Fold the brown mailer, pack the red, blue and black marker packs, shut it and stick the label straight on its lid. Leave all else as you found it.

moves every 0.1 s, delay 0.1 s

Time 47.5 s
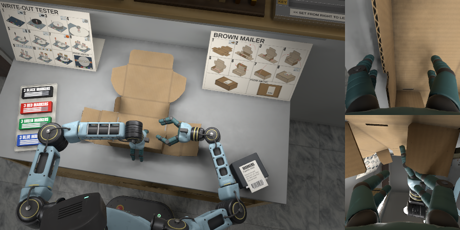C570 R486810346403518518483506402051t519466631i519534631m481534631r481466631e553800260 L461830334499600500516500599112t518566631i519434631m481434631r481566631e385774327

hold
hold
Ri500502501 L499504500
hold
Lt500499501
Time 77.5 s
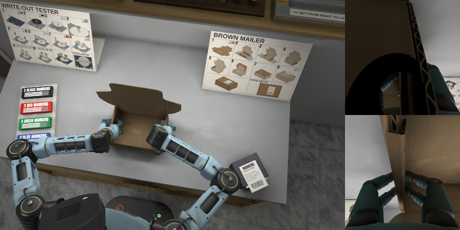C570 R489825350511587549402502518006t518488627i519510626m481510627r481488628e548783283 L431828359506580559401498513004t518509629i519488628m481488628r481508629e352786315

R499510498516499498500i500495499m500498499r500505498 Lt500495498i500506498m500507497r500489495
Rr500505498 Li500505498
R500506499i500496499m500499500r500505498 Lm500506497r500489495
Lt500495498i500504498m500506498
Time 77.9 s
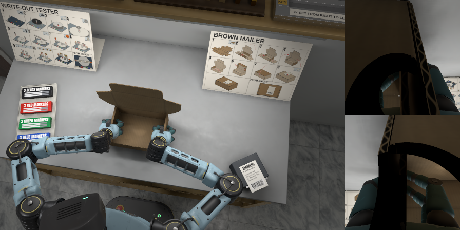C570 R489827350512580559402501518007t518487628i519510627m481510628r481487628e549785281 L431828359506580559401498513005t518510629i519488628m481488628r481509629e352786315

Ri500497499r500505498
Lr500490495
hold
Rt501500500m500499500
R500509499505499500500i500497500 Li500504499m500505498
R500513499507499500500
R500517499508498500500i500496499m500498499
R500521499508498499500t500505499i500493498m500494498r500509498
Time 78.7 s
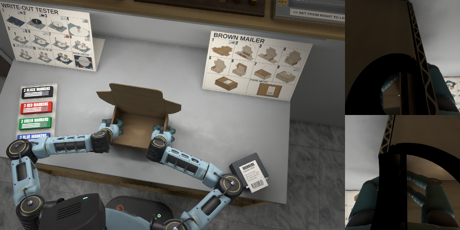C570 R489827350511579560402501518007t519486629i519509628m481510628r481487628e549785280 L431828359506580559401498513005t518510629i519488628m481487629r481509629e352786315

hold
R501519498507499499500
hold
R501501501500500500500 L501500501500500500500
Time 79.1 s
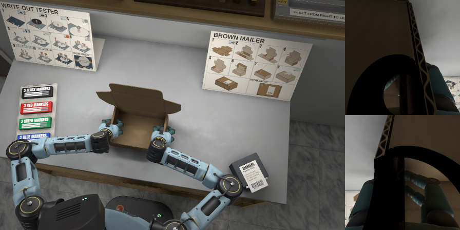C570 R488828350511579560401501517005t519486629i519508628m481508627r481486629e549785280 L431828358506580560401498513005t518510629i519488629m481487629r481509629e352786315

hold
hold
L501500500
Ri500493497
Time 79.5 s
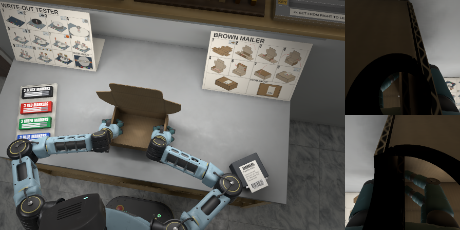C570 R489828350512580558402501517005t519487629i519508628m481508627r481487629e549786281 L431828359505581559401497513005t518509629i519488629m481487629r481509629e352786316

R500500499503499500500t500502499i500496499m500497499r500505498 L501500499502502499500t500498499i500502499m500503499r500495498
R500500498505498501500t500501500i500499500m500499500r500501500 L500498498504503497500t500499500i500501500m500501500r500499500
R500499498505497501500t500498500i500502500m500502500r500498500 L500497498504504496500t500502500i500498500m500498500r500502500
R501499498t500496500i500504500m500504500r500496500 L500496498t500504500i500496500m500496500r500503500
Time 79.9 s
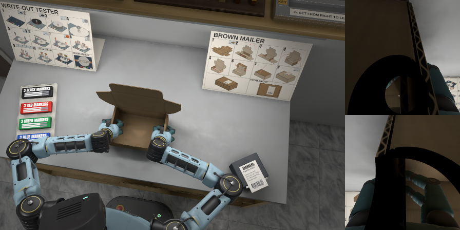C570 R488827350511579560401501517006t519486629i519509628m481509628r481486630e550785280 L431827359507580560401498514007t518510629i519487629m481487629r481510629e351786315

R501496497502499501500t500496500i500505500m500505500r500496500 L500494498501502498500t500511500i500489501m500489501r500511500
R501490494498499501500t500497500 L499488495498501500500t500525501i500476502m500477502r500526501
R500479491493500502500i500505501m500505501r500498500 L499478492493501501500t500527502i500475502m500475502r500528502
R498466488486500502500t500497501i500507502m500506502r500497501 L498465488486500502500m500482501
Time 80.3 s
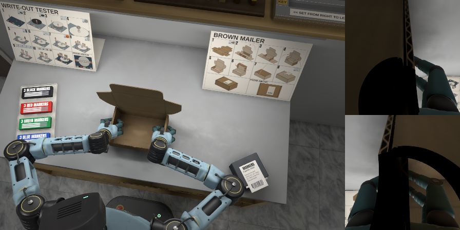C570 R489825349509579561401500516015t519482629i519513629m481513628r481482630e551784279 L431825358510580560401500516039t518528630i519472631m481472631r481525630e350785315

R498455486480500503500t500497501i500507502m500507502r500497501 L498455487479500503500t500509500m500490500
R498447487474500504500t500497501i500506502m500506502r500497501e490473523 L498447488473500504500r500505500
R503445479472499504500e494471518 L487449490474507506500i500498500
R513447463474499504500m500503501 L464461493480520508500
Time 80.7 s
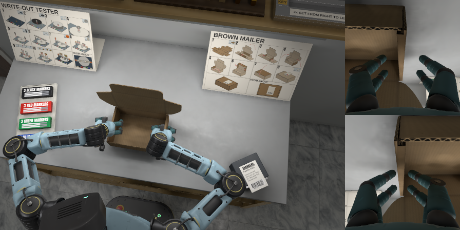C570 R488812345507590543401500516025t519479630i519520631m481520630r481479631e549777285 L430812354507591541401500516066t518542631i519459631m481459631r481541631e353778319

R524450446477499504500t500499501r500499500e518471487 L440474496486533509500
R531453434480500503500i500501500e530461471 L424485498491542509500
R535455429481500502500e535451460 L417490501493546509500
R536456428481501502500 L416494503494547509500
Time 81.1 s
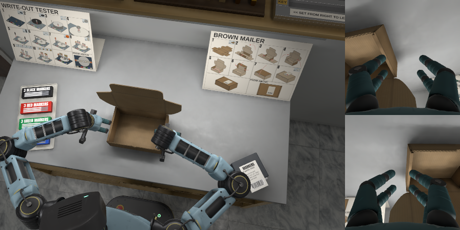C570 R495797329502598521401499515028t519478631i519522631m481522631r481478631e557766278 L413804353509597524412496548067t518542631i519458631m481459631r481541631e338772310

R532463438483501503500e525457453 L416497506494545509500
R521475458487501502500e515470468 L417499508495542509500
L417500510495535507500
L417502510495525506500
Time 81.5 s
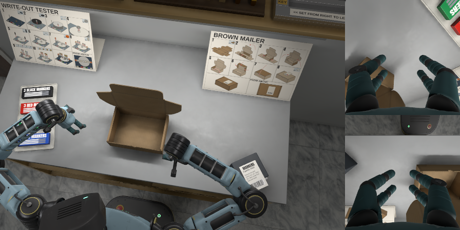C570 R504787311500600505401499516028t519478631i519522631m481522631r481478631e563755266 L387803355509599514445494583067t518542631i519458631m481459631r481541631e326767297

R501498497498500500500 L417505511496517505500
L418508512496512505500
L418511512497509505500
L418514513496508505500
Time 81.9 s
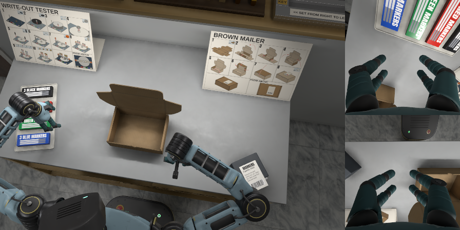C570 R504786310500600503401500516028t519478631i519522631m481522631r481478631e563755266 L361804359507599507463496593067t518542631i519458631m481459631r481541631e321764288

L418516514496508505500
L418519515496508505500
L430518513497507505500
L453513508498505504500
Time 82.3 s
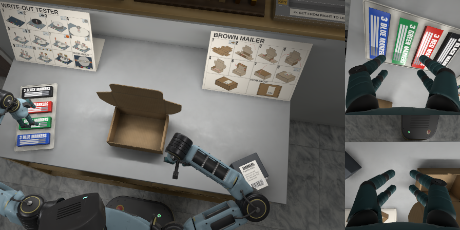C570 R504786310500600503401500516028t519478631i519522631m481522631r481478631e563755266 L336809364504600502472499596067t518542631i519458631m481459631r481541631e321764288

hold
hold
hold
hold
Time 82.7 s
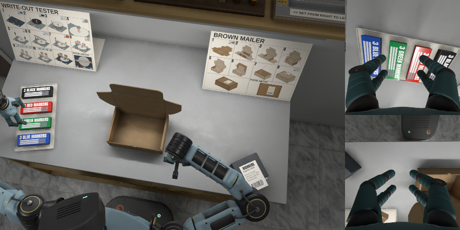C570 R504786310500600503401500516028t519478631i519522631m481522631r481478631e563755266 L327812365501600501475500597067t518542631i519458631m481459631r481541631e321765289

hold
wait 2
R502500497
R503499496 L502498499
hold
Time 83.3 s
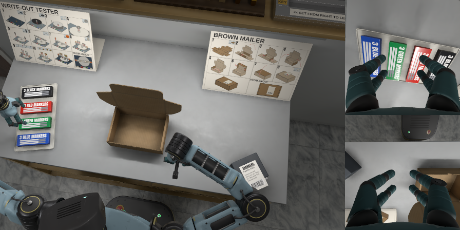C570 R504786310500600503401500516028t519478631i519522631m481522631r481478631e563755265 L327812365501600501475499597067t518542631i519458631m481459631r481541631e321765289

R502499497
hold
hold
B500500499
B498506490
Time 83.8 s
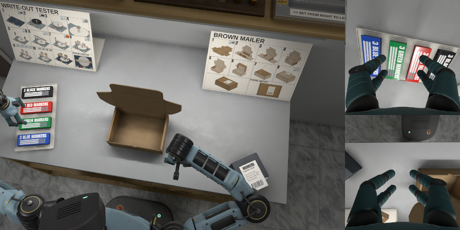C570 R505786309500600503401500516028t519478631i519522631m481522631r481478631e563755265 L328812365501600501475499597067t518542631i519458631m481459631r481541631e321765289

B494517473
L499500499 B490528455
B488533447
B488532449
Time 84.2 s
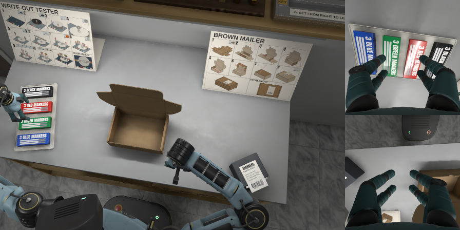C570 R504786302500600503403499525028t519478631i519522631m481522631r481478631e556755249 L332812374500600501484499599067t518542631i519458631m481459631r481541631e318765300

B491524462
B496512480
hold
hold
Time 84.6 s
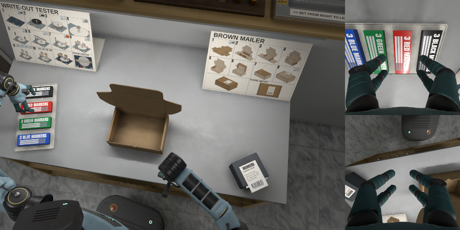C570 R500785294501600503406500534028t519478631i519522631m481522631r481478631e550755239 L336812382501600501493500600067t518542631i519458631m481459631r481541631e316765308

hold
hold
hold
hold
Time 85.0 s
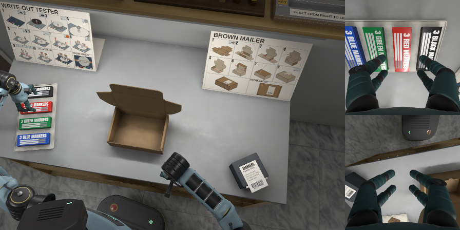C570 R501786294501600503406500534028t519478631i519522631m481522631r481478631e551755240 L337812381501600501493499600067t518542631i519458631m481459631r481541631e316765307

hold
hold
hold
hold
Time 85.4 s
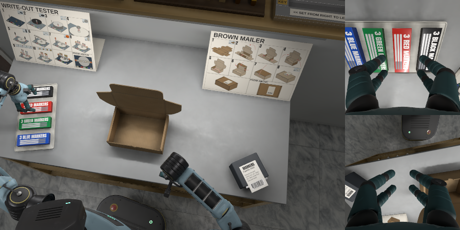C570 R501786294501600503406500534028t519478631i519522631m481522631r481478631e550755240 L337812381501600501493499600067t518542631i519458631m481459631r481541631e316765307

L499518497t500495500i500505500m500505500r500496500
L499535496500500501500r500495500
L499546495t500495500i500505500m500505500
L500544496t500495500i500505500m500505500r500495500
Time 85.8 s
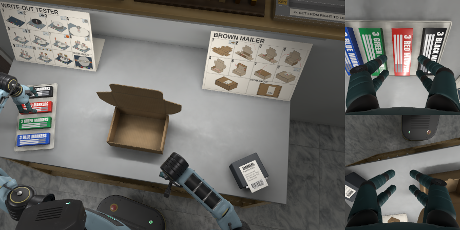C570 R501786294501600503406500534028t519478631i519522631m481522631r481478631e550755240 L336820381500600500493500600058t518537631i519462631m481463631r481538631e316766306

L500533498t500495500i500505500m500505500r500495500
L500522498500500500500t500495500i500505500m500505500r500495500
Lt500495500i500505500m500505500r500495500
Lt500501500i500505500m500505500r500495500
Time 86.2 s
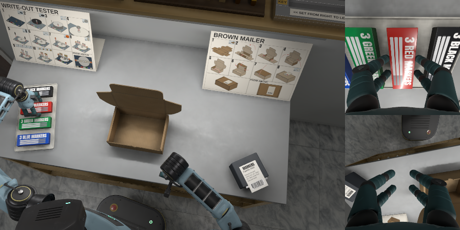C570 R501786294501600503406500534028t519478631i519522631m481522631r481478631e550755240 L336829380500600500493500600049t518532631i519467631m481467631r481533631e316768306

Lt500498500i500503500m500503500r500497500
L500501499t500494499i500508499m500508499r500491498
Lt500489498i500513497m500513497r500485497
Lt500489498i500515497m500515497r500483497
hold
Lr500485497
L501497499
L501493499
L501483499
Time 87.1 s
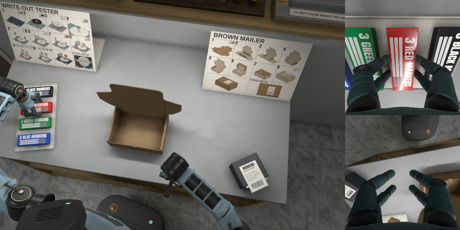C570 R501786294501600503406500534028t519478631i519522631m481522631r481478631e550755240 L336829380500600500493500600046t518531631i519469631m481469631r481531631e316768306

L500474499
L500476498
hold
L500493499
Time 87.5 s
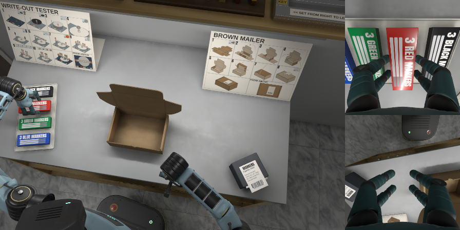C570 R501786294501600503406500534028t519478631i519522631m481522631r481478631e550755240 L336823380500600500493500600046t518531631i519469631m481469631r481531631e316766306

hold
hold
hold
L515479493500502500500
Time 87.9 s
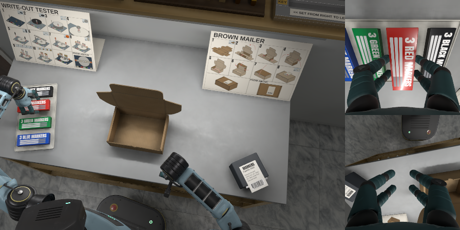C570 R501786294501600503406500534028t519478631i519522631m481522631r481478631e550755240 L336822381500600500493500600046t518531631i519469631m481469631r481531631e316766306

L531461487500505500500
L550455482500507500500
L564462478500508500500
L575472476500508500500
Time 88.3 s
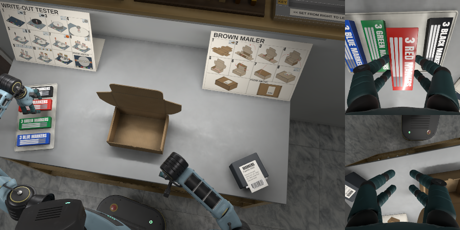C570 R501786294501600503406500534028t519478631i519522631m481522631r481478631e550755240 L346812377500600500498500600046t518531631i519469631m481469631r481531631e316765307

L583480474499508500500
L589485473499508500500
L592488473499508500500
L592492474500508499500e541512537
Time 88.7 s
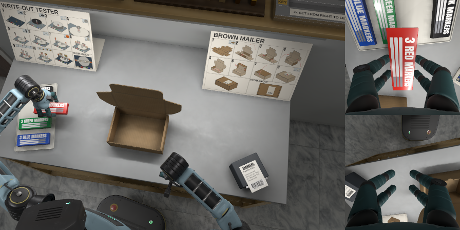C570 R501786294501600503406500534028t519478631i519522631m481522631r481478631e550755240 L371806370499600500506500600046t518531631i519469631m481469631r481531631e323768315

L591494475500507499500e545506537
L590496475500505499500e549500536
L589497475500504499500e554493535
L589498476e559486533
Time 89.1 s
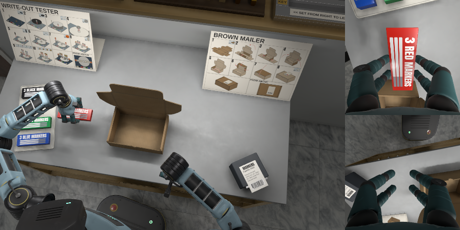C570 R501786294501600503406500534028t519478631i519522631m481522631r481478631e550755240 L399804362500600500513500599046t518531631i519469631m481469631r481531631e338770326

L588499477500502500500e563487529
L588499477500502500500e569488525
L588500477500503499500e573485520
L590504478e576489513
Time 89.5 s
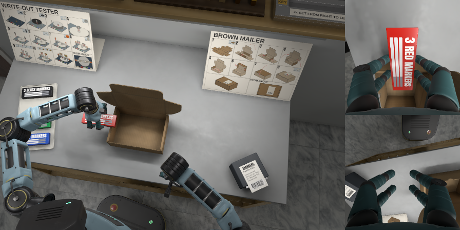C570 R501786294501600503406500534028t519478631i519522631m481522631r481478631e550755240 L426804356499600500516500599046t518531631i519469631m481469631r481531631e358766334

L590510480e580493506
L577523484
L560538488
L536552493
